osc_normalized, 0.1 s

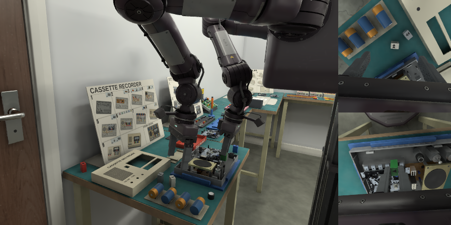R 243 -20 854, 15 1 -99, 1 100 2, 14. L 345 167 873, 9 11 -99, 76 -65 0, 94. Base. Camera 63 758 1183, 46 -86 -24, -88 -48 3

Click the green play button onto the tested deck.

[0.000, 0.001, -0.004, 0.000, 0.000, 0.000, 1.00, 0.000, 0.000, 0.000, 0.000, 0.000, 0.000, -0.71, 0.000, 0.000, 0.000]
